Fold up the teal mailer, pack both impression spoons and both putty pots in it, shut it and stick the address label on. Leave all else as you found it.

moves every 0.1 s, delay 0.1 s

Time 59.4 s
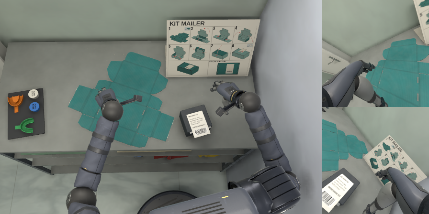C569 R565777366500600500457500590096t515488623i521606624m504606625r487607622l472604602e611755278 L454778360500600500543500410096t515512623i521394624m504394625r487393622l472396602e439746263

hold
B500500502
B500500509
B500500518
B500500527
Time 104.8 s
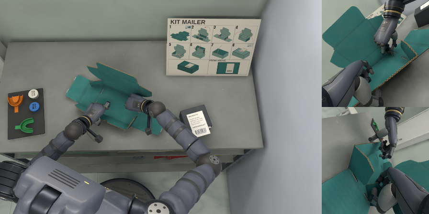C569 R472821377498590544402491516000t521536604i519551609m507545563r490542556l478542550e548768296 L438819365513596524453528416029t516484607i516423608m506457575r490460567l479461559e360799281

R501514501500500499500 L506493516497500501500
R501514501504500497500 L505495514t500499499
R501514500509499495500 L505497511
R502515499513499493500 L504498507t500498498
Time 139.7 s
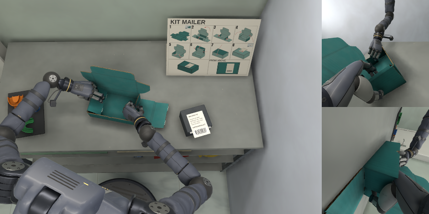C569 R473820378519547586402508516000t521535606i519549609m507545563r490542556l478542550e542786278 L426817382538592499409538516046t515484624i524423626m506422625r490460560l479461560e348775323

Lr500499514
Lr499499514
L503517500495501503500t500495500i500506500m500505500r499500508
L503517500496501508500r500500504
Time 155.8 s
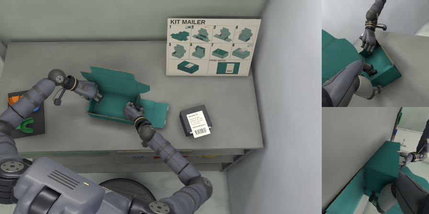C569 R473820378519548586402509516000t521535606i519548609m507545563r490543556l478542550e542786278 L423818382509600504402509515018t515470625i523436625m506436625r490462563l478460559e346769328

R500505503483499504500 L501517500t500495500i500504500m500505500
R500505503481500503500 L500516500496501504500t500500499i500504500m500504500
R499505503481500503500 L498515500496500504500t500500499i500505500m500505500
R499505503481499504500 L498514500496500504500i500505500m500505500
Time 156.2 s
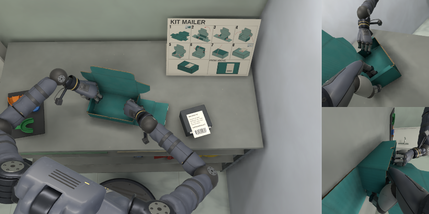C569 R473820378516567572401508515000t521536606i519549609m507545563r490543556l478542550e546778287 L423818382506600503401505516012t515469625i523441625m506442625r490460560l478460559e347768329

R499505503481499504500 Li500505500m500505500
R499505504481500503500 L498514500496500503500i500505500m500505500
R499505503487500502500 Lt500494499i500502499m500502499
Lt502479493i498509496m499509495r500499504l501500499
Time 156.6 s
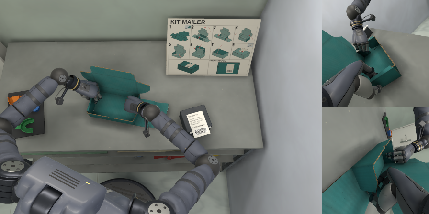C569 R473821378512583555401506513000t521536605i519549609m507545563r490543556l478542550e547770296 L423818382504600503401503515008t515469624i524446626m506446626r490460560l478460559e347768330

R499505502498499500500 Lt504466485i496515492m499515490r500499501l501499497
Lt505462481i496517491m499517489r500498499
Li496517491m500517489r500499499l501499498
Rt499515492i504483485 L498513500497500501500t505462481m500517490r500500499l501500498
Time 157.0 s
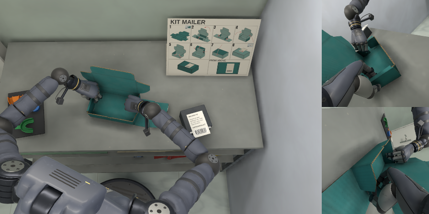C569 R473821378511585552401505512000t521536605i519549609m507545563r490543556l478542550e547769297 L423819382502600502401502516003t515466624i521449624m505448624r490457558l479459556e347768330

R498504501496497504500t499506497i501493495 Lr500500499l500500498
R499502501494494509500t500499500i500501500 L497512500l500500498
R500501501493493511500t500498500
R499499502493494511500t500497500i498502500 Lr500501499l500499498
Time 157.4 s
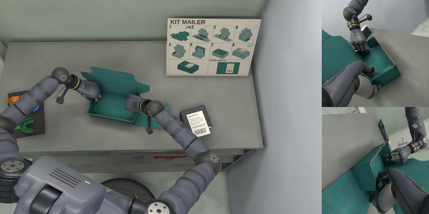C569 R473821378501588547400497507000t521535606i520550610m507545563r490543556l478542550e548768297 L423819382502600501401502516003t515466624i523449624m506448624r490456557l478459554e348768330

R499499502496496508500t500495501i499504501
R498500501499499504500t498489500i498515499m500499505r500498503l500499501
R500495498500501501500t497490500m500500505r500498506l501498505 L498512499l500500498
R501487495500502501500t497495500i499508498m500497507r500499504l500498504
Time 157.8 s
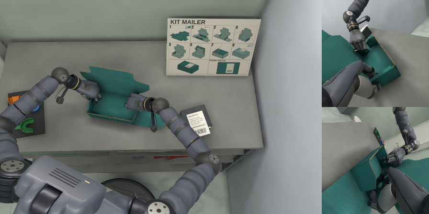C569 R472820377490590543401488503012t520525606i518560609m507545565r490541558l478541551e548768297 L423819383502600501401502516003t515466624i523449624m506448624r490457556l478458552e348768330

R502479492m500499507r500500503l501499505
R502475490499502501500t499501500r500500502l500499504
R505480495492508503500l501499504
R507488502484515507500t500502500m500500501r500500502l500500502
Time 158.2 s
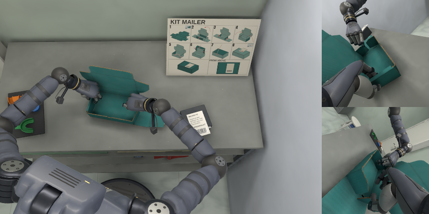C569 R473812374490590543401487505016t517523606i518565608m507543573r490541562l479539557e552765295 L423819383502600501401502516003t515466624i523449624m506448624r490457556l478459551e348768330

R509492508481519509500t500504500r500500502l500500501e502493504
R509494509481520510500t500506500r500500502
R511495508481520510500r500500502
R513495508482521510500
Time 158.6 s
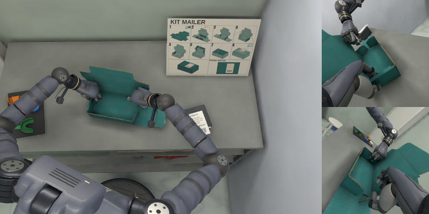C569 R477807375486597519410479539011t517528606i518565608m507543574r490540565l478539559e554762295 L423819382502600501401502516003t515466624i523449624m506448624r490457556l478459551e348768330

R517496510484522510500
R520499510486523510500
R524501511490525510500
R526503511493526509500
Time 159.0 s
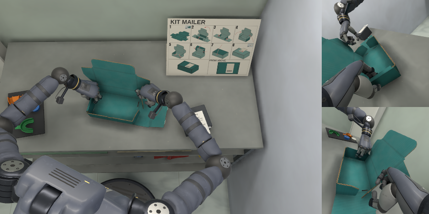C569 R485805377475597504432479570010t517530606i518565608m507543574r490540566l478539559e555762294 L423819382502600501401502516003t515466624i523449624m506448624r490457556l478459551e348768330

R528505511494526509500
R528505512496526508500
R519504508498517505500
R507502504499507502500
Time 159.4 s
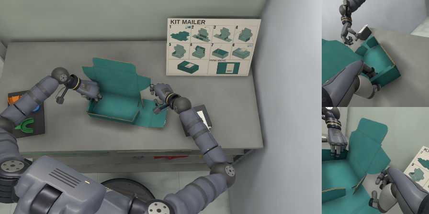C569 R496806382465593508465479591009t517530606i518565608m507543574r490540566l478539559e559763287 L423819382502600501401502516003t515466624i523449624m506448624r490457556l478459551e348768330

Re502496501
R499501502
hold
hold
